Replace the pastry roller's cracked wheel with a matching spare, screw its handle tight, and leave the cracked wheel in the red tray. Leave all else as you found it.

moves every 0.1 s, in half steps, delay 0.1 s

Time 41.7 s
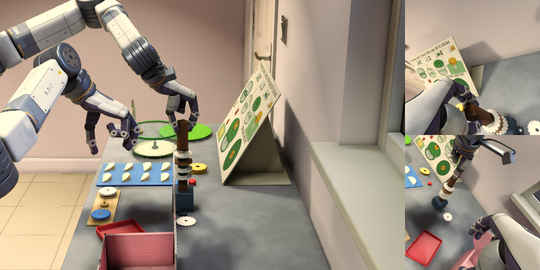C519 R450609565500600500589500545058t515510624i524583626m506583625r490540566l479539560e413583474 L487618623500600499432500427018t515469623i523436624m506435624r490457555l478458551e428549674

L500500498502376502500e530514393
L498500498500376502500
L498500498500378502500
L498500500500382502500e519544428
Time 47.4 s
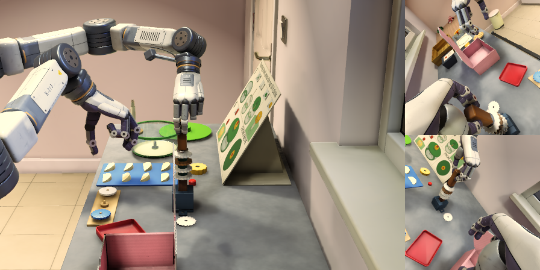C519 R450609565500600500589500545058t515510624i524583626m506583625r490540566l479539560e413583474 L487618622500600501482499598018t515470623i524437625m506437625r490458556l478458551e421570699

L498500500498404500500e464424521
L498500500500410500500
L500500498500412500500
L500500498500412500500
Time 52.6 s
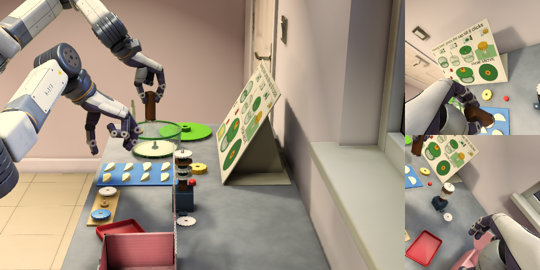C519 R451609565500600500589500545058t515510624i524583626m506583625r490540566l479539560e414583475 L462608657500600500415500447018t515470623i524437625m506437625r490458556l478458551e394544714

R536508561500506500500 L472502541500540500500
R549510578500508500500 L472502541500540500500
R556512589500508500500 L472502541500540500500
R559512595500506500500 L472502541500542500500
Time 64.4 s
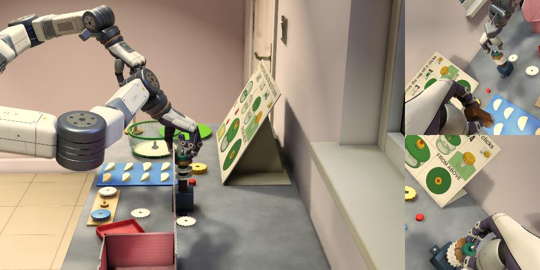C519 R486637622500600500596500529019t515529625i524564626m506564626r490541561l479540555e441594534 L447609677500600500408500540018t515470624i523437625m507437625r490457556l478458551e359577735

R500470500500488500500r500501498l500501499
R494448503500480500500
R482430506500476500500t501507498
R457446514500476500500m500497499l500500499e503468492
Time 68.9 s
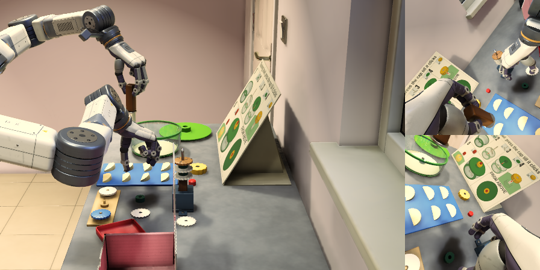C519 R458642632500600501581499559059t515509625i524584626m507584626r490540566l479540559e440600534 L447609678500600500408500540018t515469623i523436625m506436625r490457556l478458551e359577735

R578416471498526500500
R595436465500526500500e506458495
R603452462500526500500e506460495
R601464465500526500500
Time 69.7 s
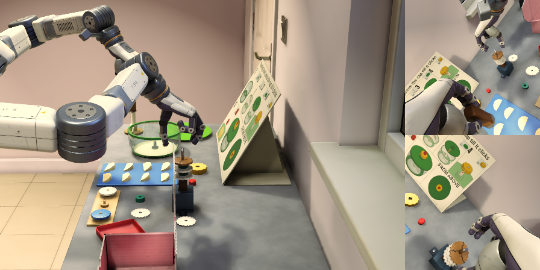C519 R486627622499600500596501529059t515509625i524584626m507584626r490540566l479540559e441590534 L447609677500600500408500540018t514470623i524437625m506436625r490457556l478458551e360578735

R500502500 Lt503482494
hold
hold
R500516500
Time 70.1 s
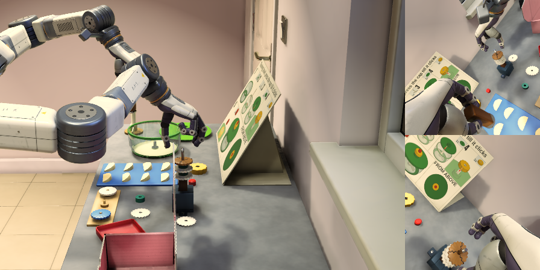C519 R486628622500600500596500529059t515509625i524584626m507584626r490540566l479540559e441590534 L447609677500600500408500540018t515470623i524437625m506436625r490457556l478458551e360578735

R500530500
R500546500
R502544502m500499500
R500542500t500504500i500498500m500497499r500500499l500500499
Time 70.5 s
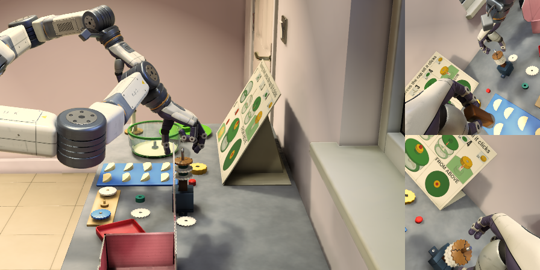C519 R486634622500600500596500529059t515509625i524584626m507584626r490540566l479540559e441594534 L447609677500600500408500540018t515470623i524437625m506436625r490457556l478458551e360578735

R500534500t500502500m500498500r500499500l500499500
R500520500t500504500m500498500r500500499
R500508500t500499500i500500499r500500501l500500501
Rt499500500i500499500m499500500
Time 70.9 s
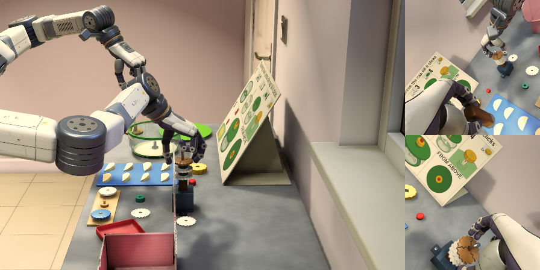C519 R486639622500600500596500529054t515512625i524582625m507581626r490540566l479539560e440597534 L447609677500600500408500540018t515470623i524437625m506436625r490457556l478458551e360578735

Rt500504500i500495500m500494500
R500500500t500504500
Rt500504500i500495500
Rt500504500i500495500m500494500
Rt500500499i500495500m500499500
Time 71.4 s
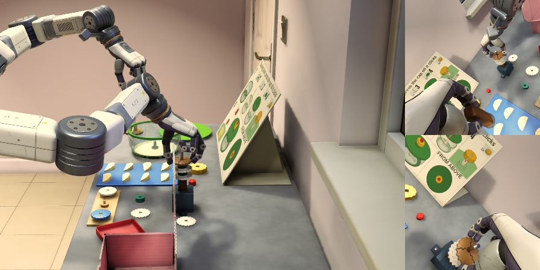C519 R486639622500600500596500529047t515515625i524577625m507576626r490540566l479539560e440597534 L447609677500600500408500540018t515470623i524437625m506436625r490457556l478458551e360578735

Rt500502499i500499500m500498499r500500499
Rt500507499i499499500m500498499r500500497l500500498
hold
Ri500497499m500497499r500500497l501500497
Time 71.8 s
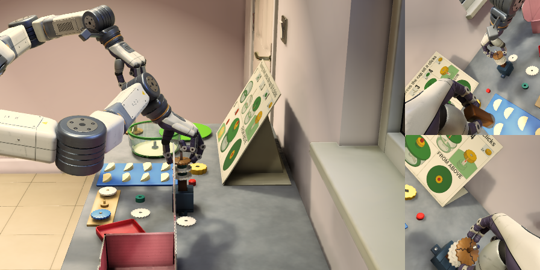C519 R486639622500600500596500529046t515515624i524576626m507575625r490540565l478539559e440597534 L447609677500600500408500540018t515470623i524437625m506436625r490457556l478458551e360578735

Rm500496499r500500497
Rr500500497l501501498
Rr500500497l500500498 Lt504482495
hold
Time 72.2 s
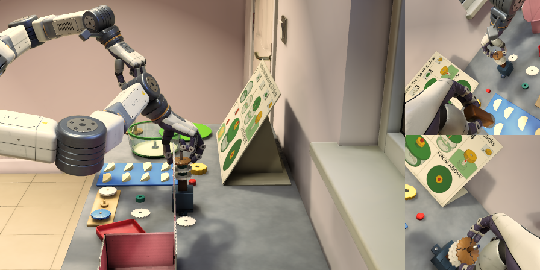C519 R486639622500600500596500529045t515515624i524576625m507575625r490540561l479540556e440597534 L447609677500600500408500540018t515470623i524437625m506436625r490457556l478458551e360578735

Ri499497500r500501498l500501498
R500488500500506500500
R500466500500516500500
R496440496500526500500e506460520
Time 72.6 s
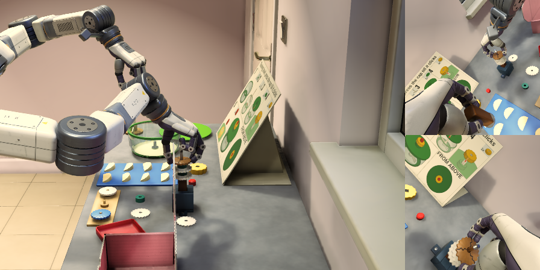C519 R486638622500600500596500527045t515515624i524576625m507575625r490541559l479541554e441596535 L447609677500600500408500540018t516470624i524437625m506437625r490457556l478458551e360578735

R489420489500530500500
R473440470500530500500
R451490444498530500500
R435540424498530502500
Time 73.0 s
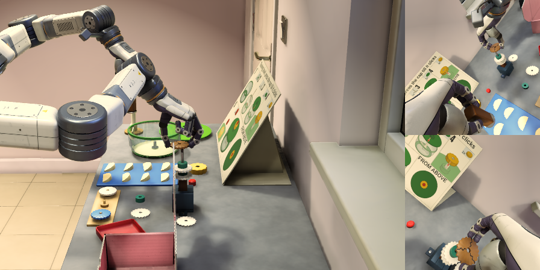C519 R483626619500600501600500508045t515515624i524576625m507575625r490541559l479541554e441590534 L447609678500600500408500540018t516470624i524437625m506437625r490457556l478458551e359577735

R428564414498530502500
R428570416500526502500
R426570420500520500500e480544434 Lt502482494
R426570420500512500500e475538428
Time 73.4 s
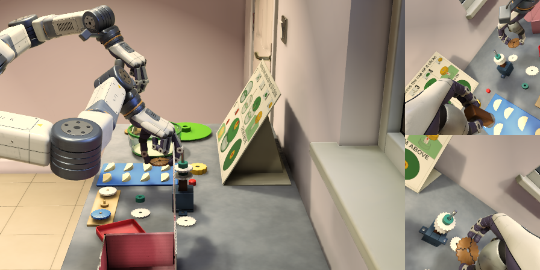C519 R470637603500600500599500489045t515515624i524576625m507575625r490541559l479541554e438599521 L447609677500600500408500540018t516470624i524437625m506437625r490457556l478458551e359577735

R426572418e471536422
R431574422
R437574427
R449570444
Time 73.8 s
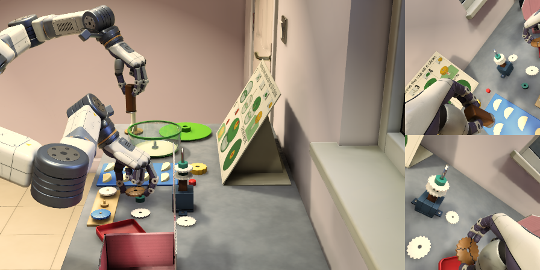C519 R456651588501600501599499485045t515515624i524576625m507575625r490541559l479541554e432606506 L447609677500600500408500540018t516470624i524437625m506437625r490457556l478458551e359577735

R466564463
R482546484498500502500
R493524495
hold
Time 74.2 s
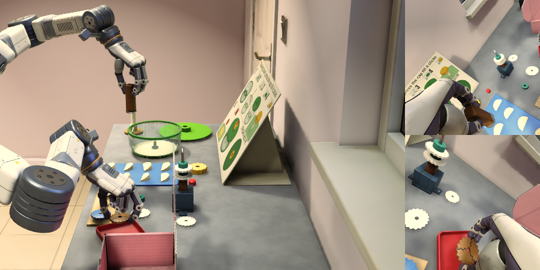C519 R450661582500600500599500486045t515515624i524576625m507575625r490541559l479541554e428611502 L447609677500600500408500539018t516470624i524437625m506437625r490457556l478458551e359577735

hold
hold
R500518496
R499536494e491512495
R499548494e491514495
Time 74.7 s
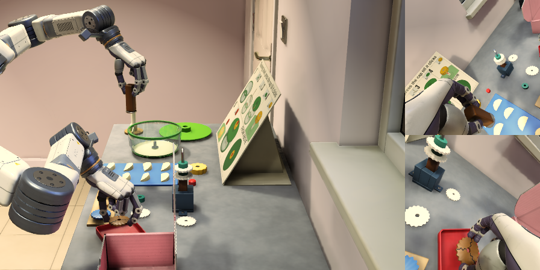C519 R450664581500600500599500486045t515515624i524576625m507575625r490541559l479541554e427612501 L447609677500600500408500540018t516470624i524437625m506437625r490457556l478458551e360577735

R500540498t501505500i500498500m500498500 Lt501482494
R498526498t500502500i500499500m500499500
R500510500t500499500i500501500m500501500
Rt500497500i500503500m500503500
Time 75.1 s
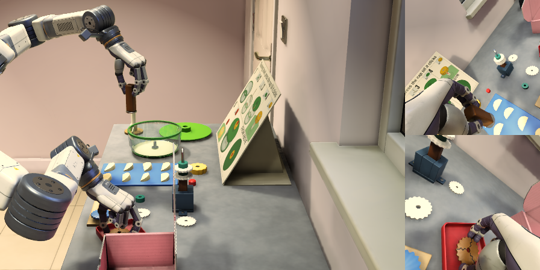C519 R450670581500600500599500486046t515515624i524576626m507575626r490541559l479541554e426614501 L447609677500600500408500540018t515470624i524437625m506436625r490457556l478458551e359577735

Rt500496500i500505500m500505500
Rt500496500
Rt500499500m500504500r500500502l500500502
Rr500498503
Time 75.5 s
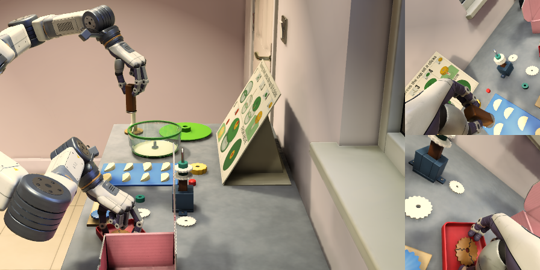C519 R450670581500600500599500486055t515511624i524581626m507580626r490541559l479541554e426614501 L447609677500600500408500540018t515470624i524437625m506436625r490457556l478458551e359577735

Rr500498503
Rr500499503l500500502
hold
hold
R500482500500492498500t500498500i500502500m500502500r500500502l500499501
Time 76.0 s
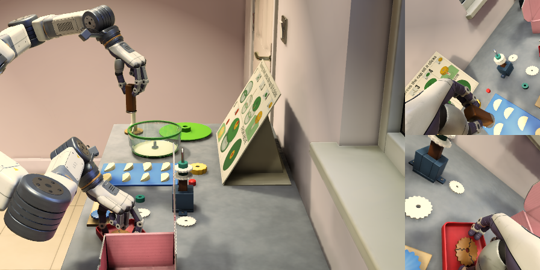C519 R450670581500600500599500486055t515512624i524581626m507582626r490539564l478541557e426614501 L447609677500600500408500540018t515470624i524437625m506436625r490457556l478458551e359577735

R500462502500484498500m499503500
R509438505500478500500i500502500m500502500
R521428510500476500500r500501501l500500501e511452487
R551440525502476500500e516454501
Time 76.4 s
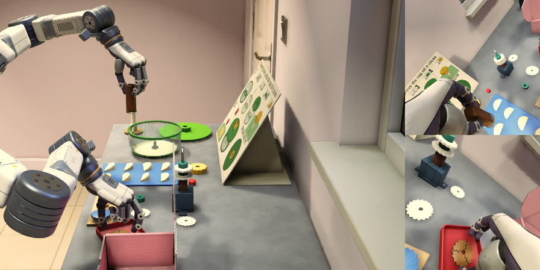C519 R451662581500600500600500496058t515510624i524583626m506584626r490539565l478540558e428608499 L447609677500600500408500540018t515470624i524437625m506436625r490457556l478458551e359577735

R576464539500478500500l501499502e522462518
R595486549500478500500e523478534
R601494553500478500500e524482540
R601500553502478500500e522490544
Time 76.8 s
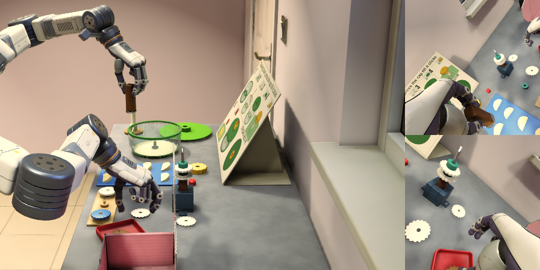C519 R465656589500600499599500511059t515510624i524584626m507584625r490540566l479539560e432603504 L447609677500600500408500540018t515470624i524437625m506436625r490457556l478458551e359577735

R599502551502478500500e523488548
R593512546500478498500
R580522541500478498500
R553536527500478498500
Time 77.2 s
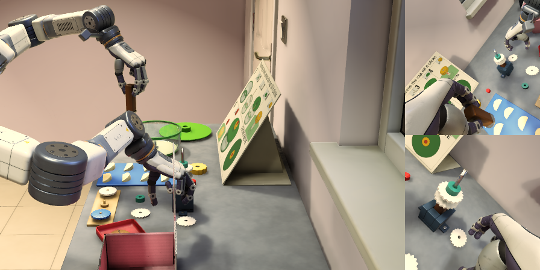C519 R484657598500600499597500525059t515510624i524584626m507584625r490540566l479539560e436601513 L447609677500600500408500540018t515470624i524437625m506436625r490457556l478458551e359577735

R527540514502478500500
R508532503
R502516500502494498500
hold
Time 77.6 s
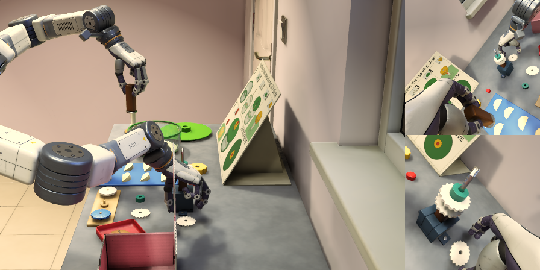C519 R489663601500600500593500537059t515510624i524584626m507584625r490540566l479539560e435604514 L447609677500600500408500540018t515470624i524437625m506436625r490457556l478458551e359577735

hold
hold
R500518498
R500536498t500501500m500499500
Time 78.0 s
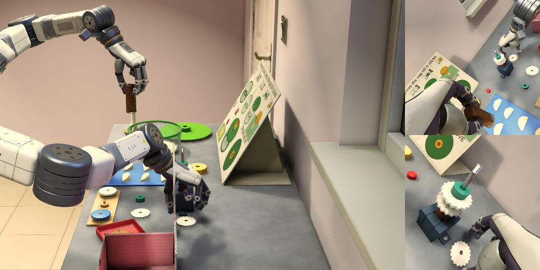C519 R489663601501600500593499537059t515510624i524584626m507584625r490540566l479539560e435604514 L447609677500600500408500540018t515470624i524437625m506436625r490457556l478458551e359577735

R500548498498500502500t500506500i500497500m500497500r500500499l500500499
R500540500t500501500i499500500m500499500r499500500l500500499
R500526500t500505500i500497500m500498500r500500499
Rt500499500i500499500m499500500r500500501l500500501
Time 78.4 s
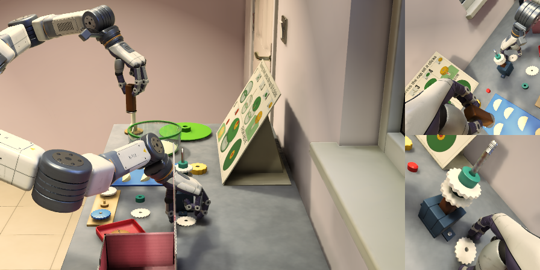C519 R489671601500600500593500537054t515513624i523582626m507582626r490540566l479539559e434608515 L447609677500600500408500539018t515470624i524437625m506436625r490457556l478458551e359577735

Ri500499500
Rt500504500i500495500m500495500
hold
Ri500495500
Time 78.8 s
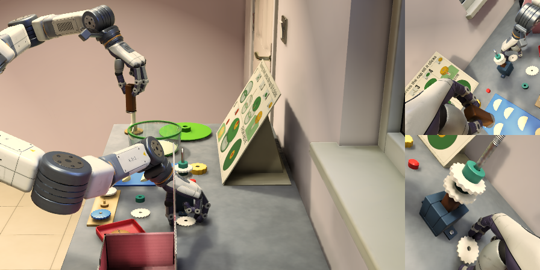C519 R489672601500600500593500537050t515514625i524579626m506581625r490540566l479539560e434609515 L447609677500600500408500540018t515470624i524437625m506436625r490457556l478458551e359577735

R500500500t500499500i500495500m500495500
Rt500499500i500499500m500495500
Rm500495500
Ri500499500m500499500
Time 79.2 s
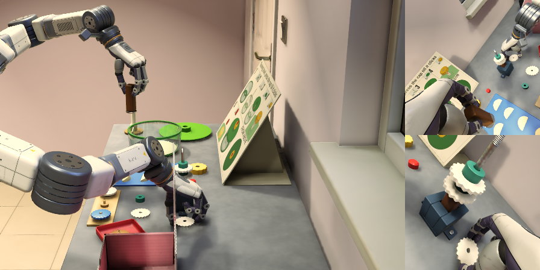C519 R489672601500600500593500537047t515514625i524576626m506575626r490540566l479539560e434609515 L447609677500600500408500540018t515470624i524437625m506436625r490457556l478458551e359577735

Rt500506499i500496499m500498499r500500499l500500499
Rt500508499r500500497l501500497
Rm500497499
Rr500500497
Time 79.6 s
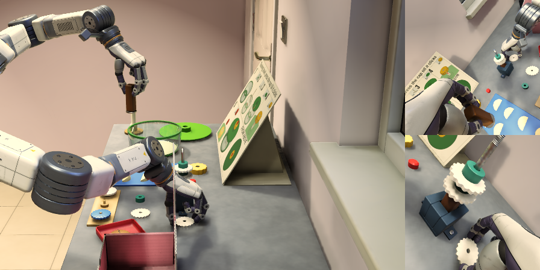C519 R489672601500600500593500537045t515515624i524575625m506575625r490540564l479539557e434609516 L447609677500600500408500540018t515470624i524437625m506436625r490457556l478458551e359577735

Ri499496500r500500497l500500497
Rt501506500r500500497
hold
R500490500r500501498l500501498
R500470500500502500500e506480495
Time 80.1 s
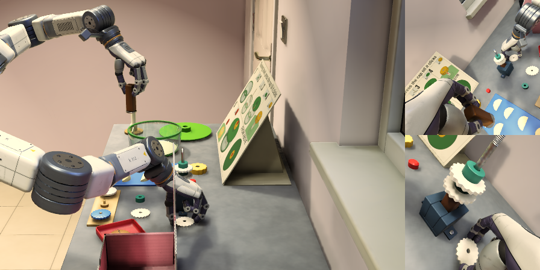C519 R489672601500600500593500537045t515515625i523575626m506575625r490540561l479539555e434608515 L447609677500600500408500540018t515470624i524437625m506436625r490457556l478458551e359577735

R500442500e510466495
R500416500500504500500e511452493
R500396500500504500500
R500384500500504500500
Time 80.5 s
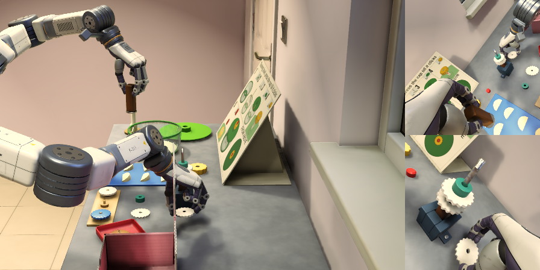C519 R489660601500600500594500535045t515515625i523575626m506575625r490541560l479540554e436601514 L447609677500600500408500540018t515470624i524437625m506436625r490457556l478458551e359577735

R500380500500504500500
R502380500500504500500r499501499e508438495
R497388516500504500500e511438515
R494402545500504500500
